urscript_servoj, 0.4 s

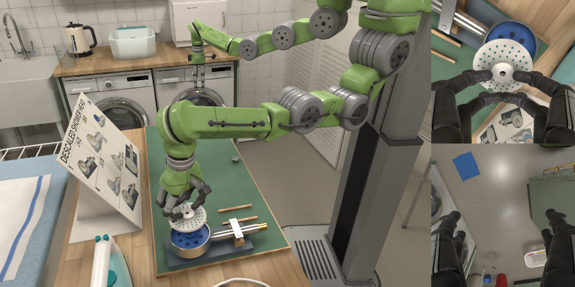R joints 36 67 -12 51 131 133 4, 580 -562 86, 0 0 -100, 0 100 0, 126, tips 18 -74 147, 18 74 147, -18 74 147, -18 -74 147. L joints 27 33 57 16 138 131 -32, 604 429 117, 7 -8 -99, 75 66 0, 27, tips 18 20 132, 18 -22 132, -18 -6 130, -18 6 130. Torso joints 742. Base. Camera 524 993 653, -1 -85 -53, -100 3 -2
servoj([0.6332, 1.1659, -0.2165, 0.8903, 2.2839, 2.3289, 0.0783]) # right
rq_move(0) # right
set_thumb([0.018, -0.074, 0.147]) # right
set_index([0.018, 0.074, 0.147]) # right
set_middle([-0.018, 0.074, 0.147]) # right
set_ring([-0.018, -0.074, 0.147]) # right
servoj([0.4653, 0.5742, 0.9884, 0.2814, 2.4147, 2.2905, -0.5554]) # left
rq_move(201) # left
set_thumb([0.018, 0.020, 0.132]) # left
set_index([0.018, -0.022, 0.132]) # left
set_middle([-0.018, -0.006, 0.130]) # left
set_ring([-0.018, 0.006, 0.130]) # left
set_torso([0.742])
set_base([0.000, 0.000, 0.0000])

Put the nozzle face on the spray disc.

servoj([0.6335, 1.1678, -0.2159, 0.8895, 2.2814, 2.3317, 0.0756]) # right
servoj([0.5016, 0.6191, 0.9521, 0.2651, 2.4148, 2.2887, -0.6241]) # left
rq_move(231) # left
set_thumb([0.018, 0.010, 0.126]) # left
set_index([0.018, -0.006, 0.124]) # left
set_middle([-0.018, 0.006, 0.123]) # left
set_ring([-0.018, -0.006, 0.123]) # left
set_base([0.000, 0.000, -0.0001])
